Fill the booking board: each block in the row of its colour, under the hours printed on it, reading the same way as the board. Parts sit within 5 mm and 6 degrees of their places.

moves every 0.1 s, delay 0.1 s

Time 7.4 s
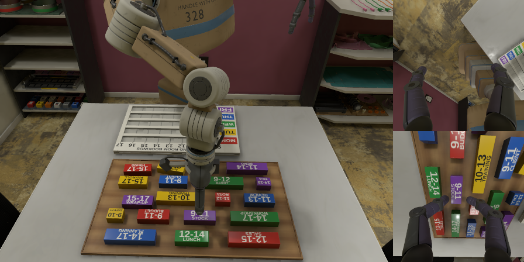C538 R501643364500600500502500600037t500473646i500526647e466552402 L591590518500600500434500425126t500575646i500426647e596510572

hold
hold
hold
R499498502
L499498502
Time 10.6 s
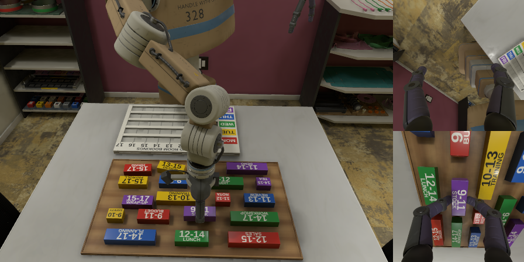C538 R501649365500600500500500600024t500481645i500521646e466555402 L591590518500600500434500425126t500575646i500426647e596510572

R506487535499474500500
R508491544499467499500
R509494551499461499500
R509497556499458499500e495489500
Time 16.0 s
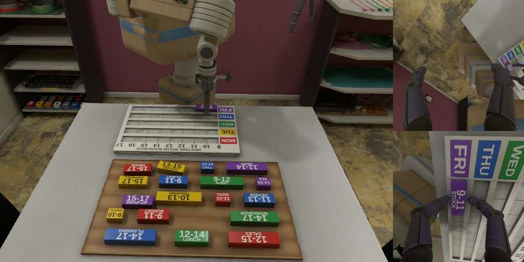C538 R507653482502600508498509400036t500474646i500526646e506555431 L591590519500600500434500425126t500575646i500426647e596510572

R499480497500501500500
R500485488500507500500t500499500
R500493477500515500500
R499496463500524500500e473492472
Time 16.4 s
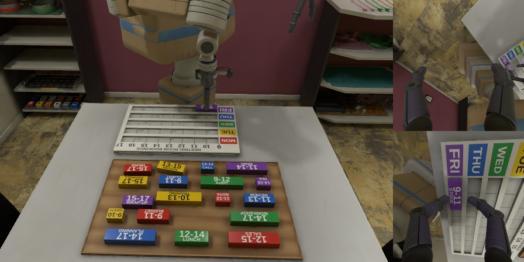C538 R508648477503600508487509401037t500473646i500526646e502550426 L591590519500600500434500425126t500575646i500426647e596510572

R498494453499531500500
R495495447499534500500
R492498442499538501500
R488499442499539501500
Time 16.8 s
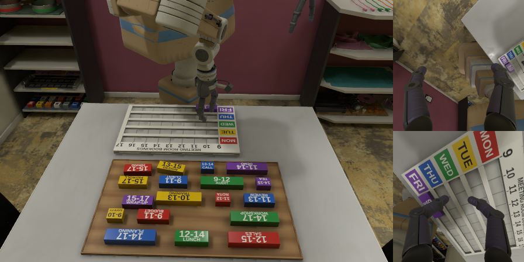C538 R507647450505600505434507425037t500473646i500526646e484547410 L591590519500600500434500425126t500575646i500426647e596510572

R486499441499539501500
R483499444499538501500
R480499444499539501500e448506486
R477499445499539501500
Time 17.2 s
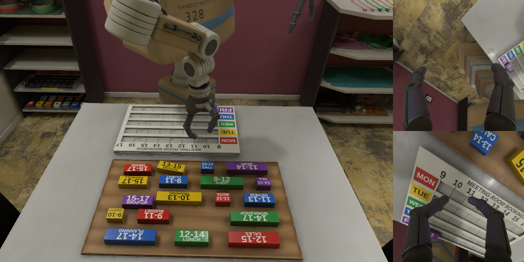C538 R499647425506600501403506475037t500473646i500526646e460547401 L591590518500600500434500425126t500575646i500426647e596510572

R474499447499538502500
R472499449499538502500
R469498450499539501500e460509501
R466498452499539501500
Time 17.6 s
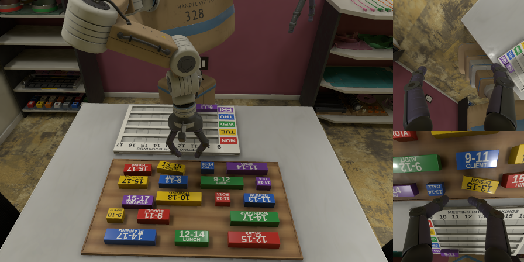C538 R489647405504600499404504526037t500473646i500526646e440550400 L591590518500600500434500425126t500575646i500426647e596510572

R463499454500539501500
R462498456500538501500
R460498458500538501500
R457499460500538501500
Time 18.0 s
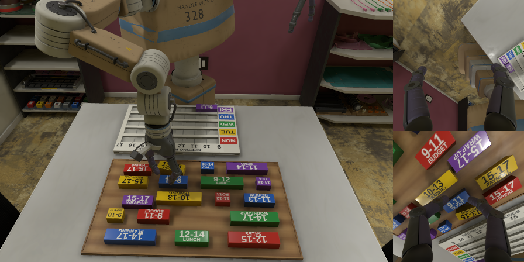C538 R472647384502600499435502576037t500473646i500526646e426553402 L591590518500600500434500425126t500575646i500426647e596510572

R456499463500538501500
R457501468500536501500
R459504473500533501500
R466505479500526501500
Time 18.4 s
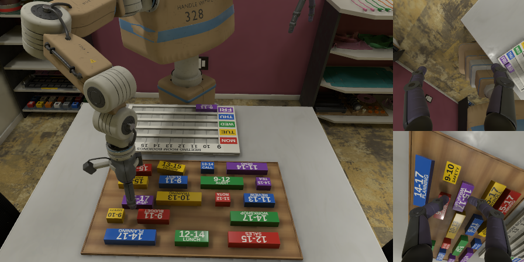C538 R453648369500600500484500599037t500473646i500526646e420555404 L591590518500600500434500425126t500575646i500426647e596510572

R475504486500518501500
R486502493499510501500
hold
hold
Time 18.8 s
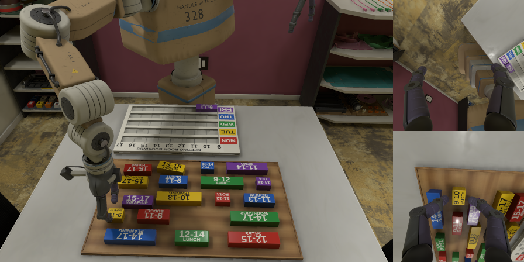C538 R446650364500600500502500600037t500473646i500526646e419556404 L591590518500600500434500425126t500575646i500426647e596510572

hold
hold
hold
R502497502
hold
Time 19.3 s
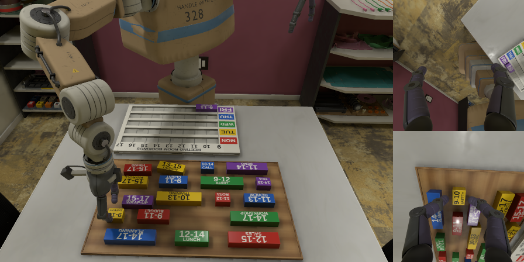C538 R447650365499600500501500600037t500473646i500526646e419556404 L591590518500600500434500425126t500575646i500426647e596510572

R501498502
hold
hold
R500509502500501499500t500503500i500497500
R500517502t500502500i500499500
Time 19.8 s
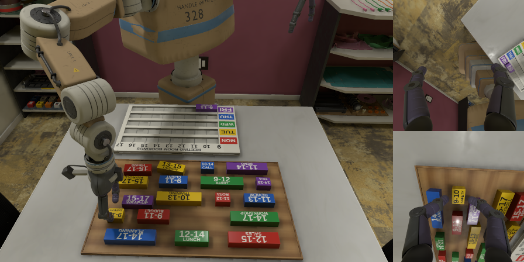C538 R447653365500600500502500600035t500474646i500525646e420556404 L591590518500600500434500425126t500575646i500426647e596510572

R499513501t500505499i500492499
R500503501500500500500t500504500i500496500
Rt500504500i500496500
R500496502t500501500
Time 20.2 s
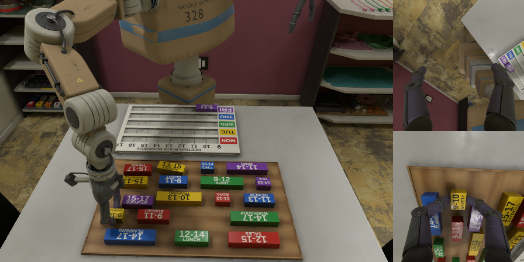C538 R447655365500600500502500600028t500477646i500522646e421558404 L591590518500600500434500425126t500575646i500426647e596510572

R499486501t500507498i500488497
R501477503t500513495i500479492
R508476511t500516494i500476490
R515481521501500500500
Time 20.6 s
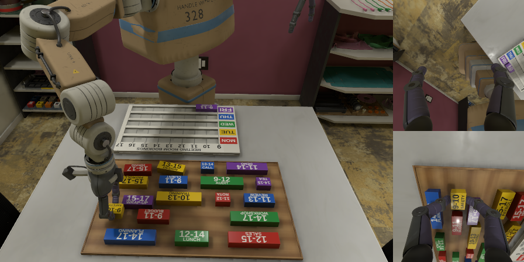C538 R449648367500600500502500600025t500479645i500520646e418556405 L591590518500600500434500425126t500575646i500426647e596510572

R523487531502500500500t500517494i500476490e500493500 Le499500498
R531490540503500500500
R536494546503500500500
R538497549504500500500
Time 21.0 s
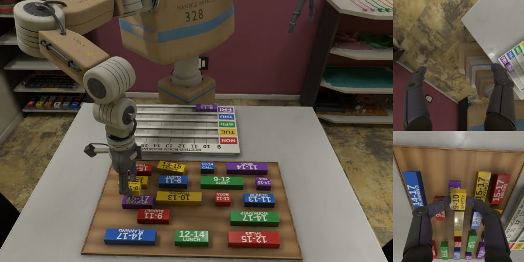C538 R461644383500600502502498600024t500479645i500520646e418554405 L591590518500600500434500425126t500575646i500426647e596510572

R538499551504500500500
R539499551504500499500
R539499551504500499500e532496491
R540499552504500499500
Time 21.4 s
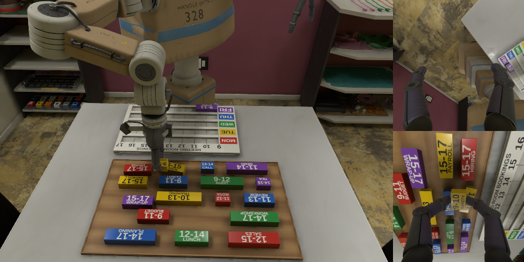C538 R477644404500600507502493600024t500479645i500520646e429553401 L591590518500600500434500425126t500575646i500426647e596510572

R540499552504500500500
R539499552504500500500
R539499552503500499500
R538499550503500499500e554501502
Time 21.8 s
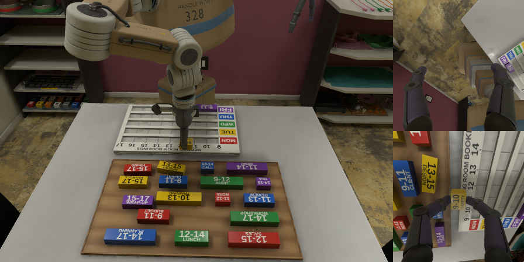C538 R494644427500599511502489599024t500479645i500520646e450553400 L591590518500600500434500425126t500575646i500426647e596510572

R536502548504500499500e554501506
R533503543e549505510
R527503536503500499500 L499499501
R518501525
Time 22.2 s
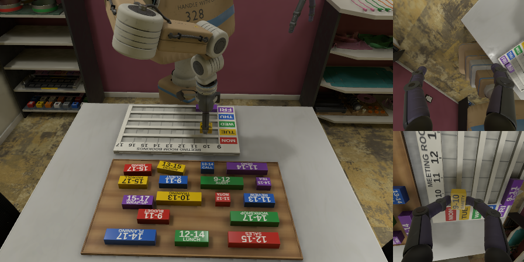C538 R508646445500599515502485599024t500479645i500520646e471555404 L591590518500600500434500425126t500575646i500426647e596510572

R509500514
hold
hold
hold
